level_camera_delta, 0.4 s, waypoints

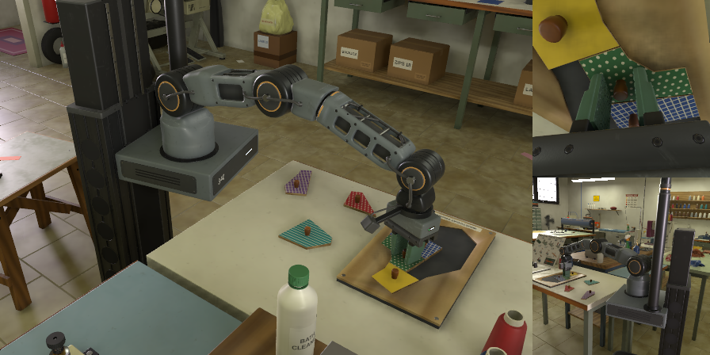R 294 648 827, 0 100 0, -54 0 84, 27. Base. Camera 677, 0 50 87, 100 -1 0

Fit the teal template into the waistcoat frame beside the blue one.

R500493500500500500503 B500500500
